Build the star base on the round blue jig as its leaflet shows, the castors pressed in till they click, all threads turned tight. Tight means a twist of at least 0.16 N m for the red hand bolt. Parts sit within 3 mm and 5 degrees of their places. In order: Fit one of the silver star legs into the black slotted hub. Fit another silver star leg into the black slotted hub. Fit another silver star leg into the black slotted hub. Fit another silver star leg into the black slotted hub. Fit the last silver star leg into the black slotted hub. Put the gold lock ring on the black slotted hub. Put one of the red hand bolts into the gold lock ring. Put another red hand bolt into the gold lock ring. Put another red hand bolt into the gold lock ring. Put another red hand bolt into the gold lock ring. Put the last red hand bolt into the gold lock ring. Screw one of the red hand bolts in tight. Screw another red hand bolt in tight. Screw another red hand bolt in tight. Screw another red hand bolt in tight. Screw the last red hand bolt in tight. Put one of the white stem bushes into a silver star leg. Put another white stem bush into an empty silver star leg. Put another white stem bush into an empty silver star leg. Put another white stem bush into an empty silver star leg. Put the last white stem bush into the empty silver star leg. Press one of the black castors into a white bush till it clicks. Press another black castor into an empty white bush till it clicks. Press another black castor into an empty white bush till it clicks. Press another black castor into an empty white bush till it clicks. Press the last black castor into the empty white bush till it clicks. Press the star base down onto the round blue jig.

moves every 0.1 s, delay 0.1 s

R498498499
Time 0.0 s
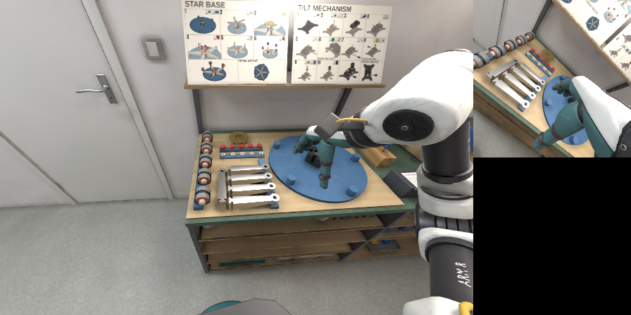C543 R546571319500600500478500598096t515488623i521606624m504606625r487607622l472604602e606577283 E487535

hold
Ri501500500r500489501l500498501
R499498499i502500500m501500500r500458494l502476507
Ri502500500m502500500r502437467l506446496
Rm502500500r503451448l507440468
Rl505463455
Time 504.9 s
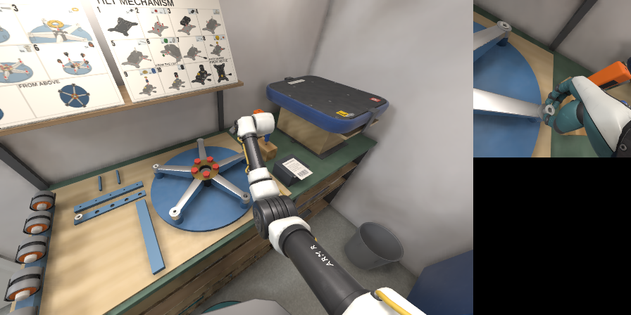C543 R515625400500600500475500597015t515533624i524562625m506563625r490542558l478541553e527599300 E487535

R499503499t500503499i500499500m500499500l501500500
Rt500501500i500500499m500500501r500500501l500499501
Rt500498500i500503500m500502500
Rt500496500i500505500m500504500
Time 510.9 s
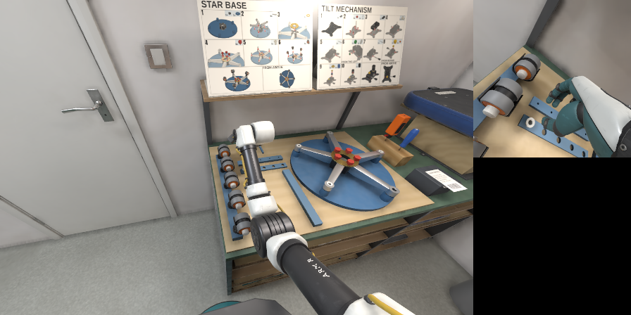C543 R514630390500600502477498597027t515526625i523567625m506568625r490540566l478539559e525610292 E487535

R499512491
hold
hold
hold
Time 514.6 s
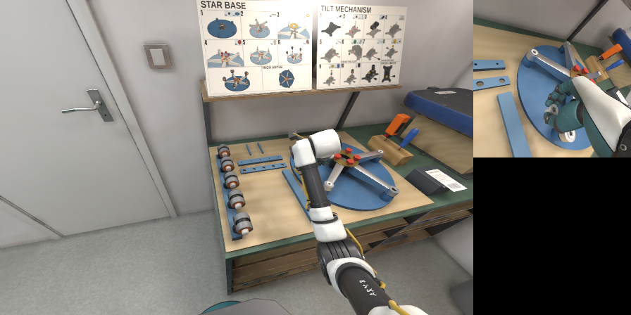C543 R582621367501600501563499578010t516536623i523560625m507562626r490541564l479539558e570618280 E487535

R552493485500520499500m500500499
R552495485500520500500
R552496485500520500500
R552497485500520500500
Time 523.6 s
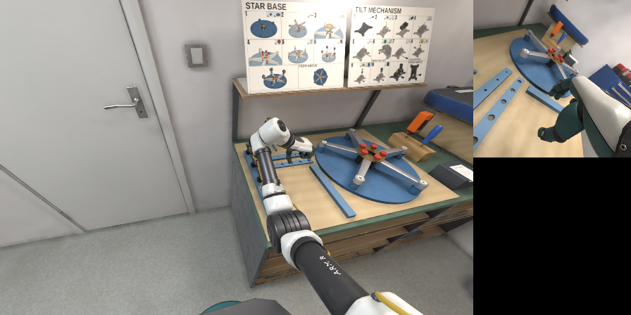C543 R570618377525597505594474521066t515506624i523587626m507588626r490541566l478539560e540609296 E487535

B498563501
B498556501
B498547501
B499537501
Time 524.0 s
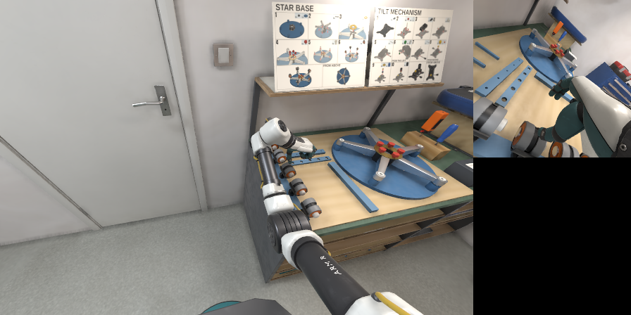C543 R571618377525597505594474521066t515506624i523587626m507588626r490541566l478539560e540609296 E487535

B499525500
B500513500
hold
hold
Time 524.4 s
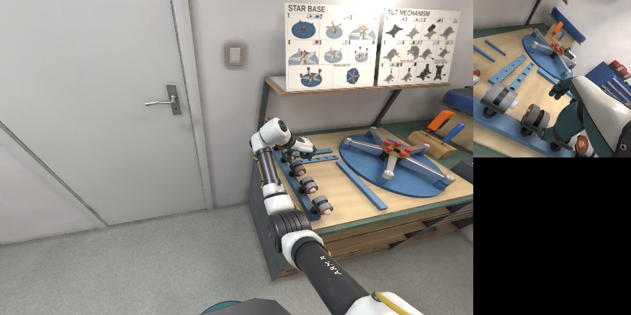C542 R571617377526597505594474521066t515506624i523587626m507588626r490541566l478539560e538609296 E487535

hold
hold
hold
hold
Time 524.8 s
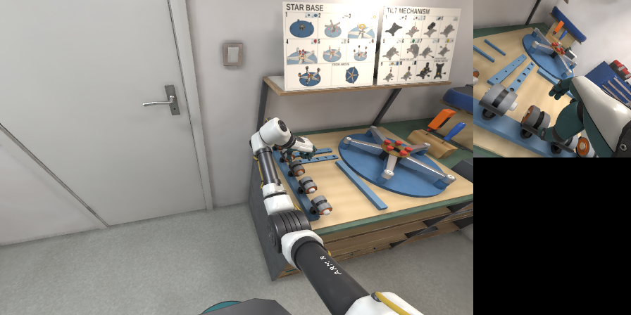C543 R570618377525597505594474521066t515506624i523587626m507588626r490541566l478539560e536609295 E487535

hold
hold
hold
hold
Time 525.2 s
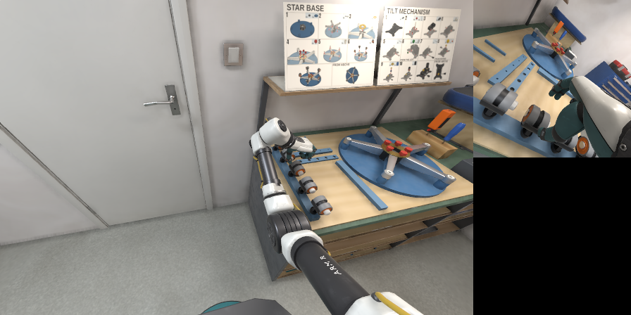C543 R570618377525597505594474521066t515506624i523587626m507588626r490541566l478539560e536609295 E487535

R500507499
R501517499
R502525498500501500500
R502526498501501500500
R500523499
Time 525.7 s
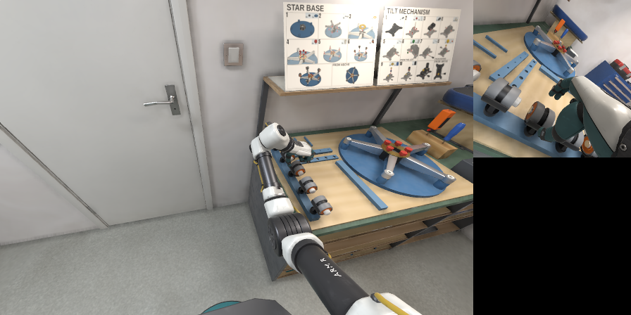C543 R571624377525597505594474520066t515506624i523587626m507588626r490541566l478539560e537611294 E487535

R499517499
R499508499
hold
hold
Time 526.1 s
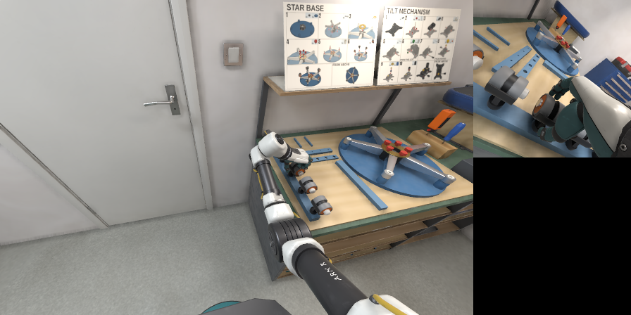C543 R571632377525597505595474520066t515506624i523587626m507588626r490541566l478539560e537613292 E487535

Rt500504500i500496500m500495500
hold
Rt500504500i500496500m500495500
Rt500504500i500496500m500495500
Rt500504500i500496500m500494500
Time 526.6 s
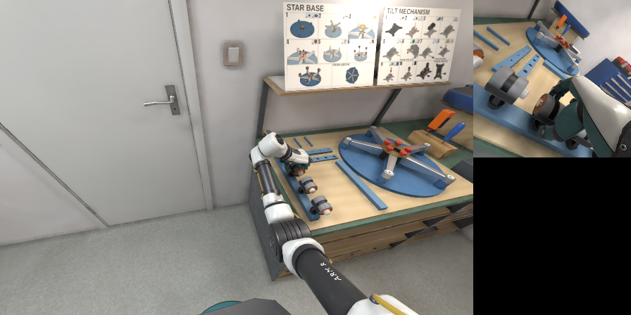C543 R571632377525597505595474520058t515510625i523583626m507583626r490541566l478539560e537613292 E487535

Rt500504500i500495500m500494500
Rt500499500i500495500m500499500
Rt501500500i500499500m500499500
Rt502524496i499490498m499488496r500500499l501500499
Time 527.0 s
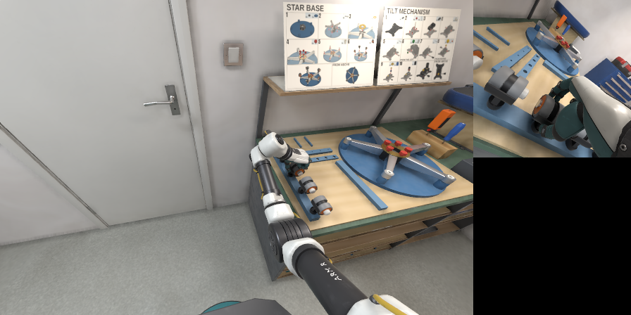C543 R571632377525597506595474520052t515511625i524578626m507579626r490541566l478539560e537613292 E487535

Rt504546485i498478495m499477492r500500497l501500497
R499497499t507559472i497469490m499470487
R499488499t506557473r500500497l501500497
R499478499500499500500t506558472i498467490m498468487r500500497l500500498
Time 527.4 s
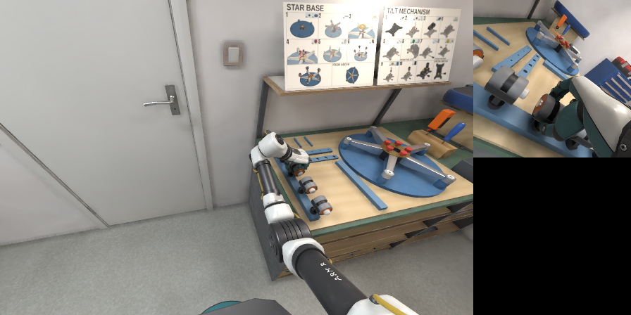C543 R571632377525597505595474520047t516516624i523577625m507577625r490541563l479539557e537613292 E487535

R501467499500496500500l500500498
R504464500500492500500t506558471r500500497l500500498
R508469501500487500500
R510479502500483500500r499500497l500501498
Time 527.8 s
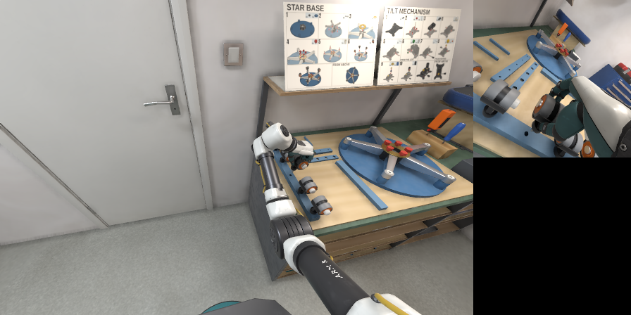C543 R572620377525597507593474527046t515516624i524577625m504577625r491540560l479539554e538611293 E487535

R511487503500481500500
R512489503501480500500
R512492503500480499500r500501499l500501498
R511493503500480499500
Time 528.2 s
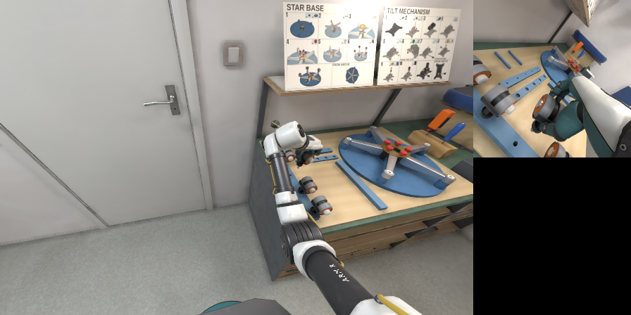C543 R577615379522597514582474551046t515516624i524577625m504577625r490540558l478540553e545614291 E487535

R511495503500480500500
R511495503501480500500r500501499l500501499
R512495503501480500500
R511495503500480500500
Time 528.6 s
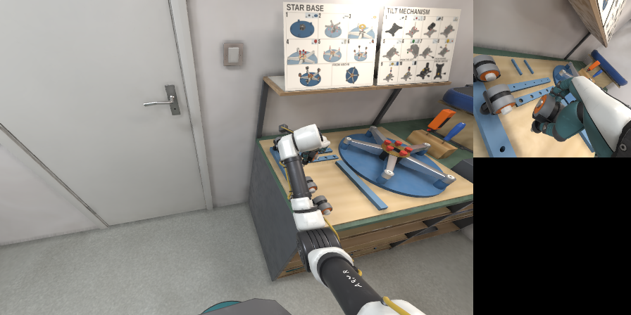C543 R581614381518597519564474572046t515516624i524577625m504577625r490542556l478542551e556616287 E487535

R512495502500480500500
R511495503500480501500
R512495503501480501500
R512495503501480500500
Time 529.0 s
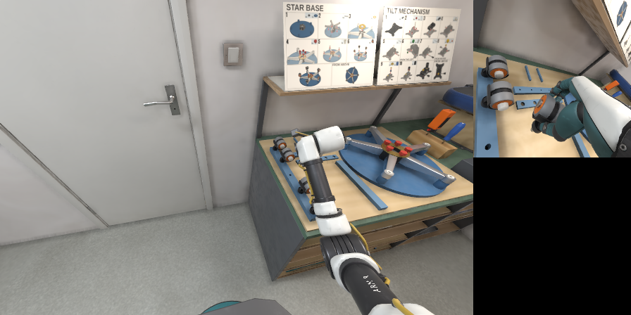C543 R586613383511597523541475588046t515516624i524577625m504577625r490542556l478542551e570615283 E487535

R512496502500481500500
R511495503500481500500
R511494504500480500500
R512495504501480500500
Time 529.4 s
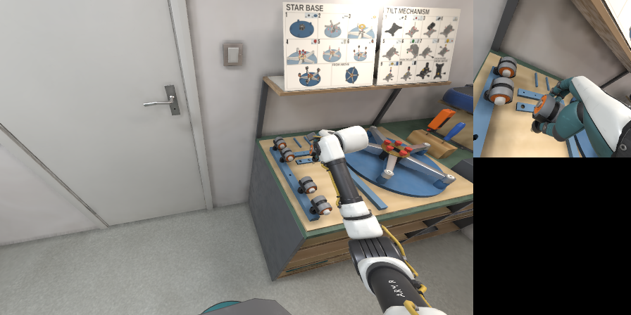C543 R591612385505597525515474595046t515516624i524577625m504577625r490542556l478542551e585610279 E487535

R512495503501480501500
R512495503500480501500
R512494504500480500500
R511494504500480500500
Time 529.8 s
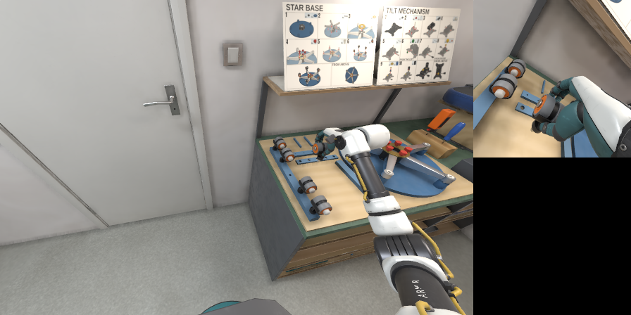C543 R595611387497597525488475596046t515516624i524577625m504577625r490542556l478542551e596602277 E487535

R511495503500480500500
R512495503500480500500
R512495504501480500500
R511495504501481500500
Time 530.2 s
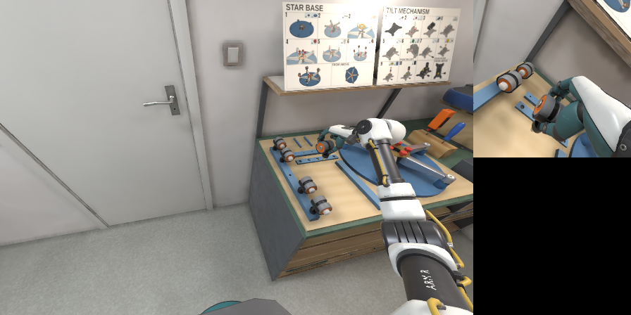C543 R601610389490597523462475589046t515516624i524577625m504577625r490542556l478542551e598594282 E487535

R509495503500483500500
R506496501500487500500t506558471i496467489m501468487r500501500
R502496499500493500500
hold
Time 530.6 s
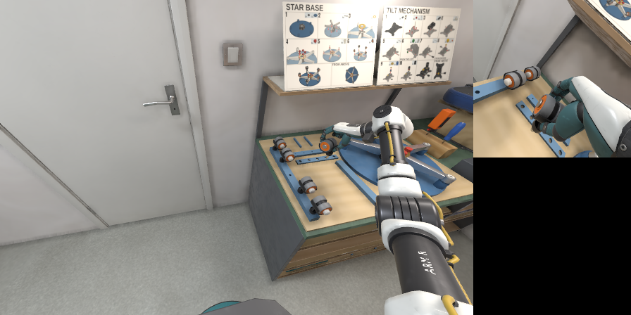C543 R604609390484597521444474578046t514516624i522577625m506577625r490542556l478542551e594584292 E487535

hold
hold
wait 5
B499497501
B498494503
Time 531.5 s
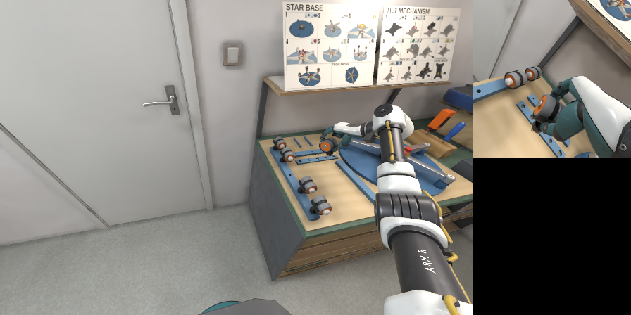C543 R604609390484597521443474578046t513516624i521577625m507577625r490543556l478542551e593583293 E487535

B496490505
B495487507
B493483508
B493480510
